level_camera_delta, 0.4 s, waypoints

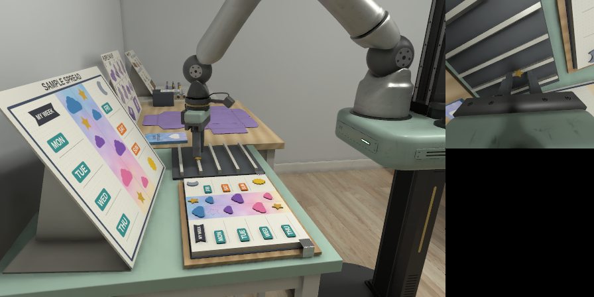R -66 307 862, 0 100 0, -17 0 -99, 31. Base. Camera 356, 0 33 94, 100 -1 0

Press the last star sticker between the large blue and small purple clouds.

R498504503500499500500
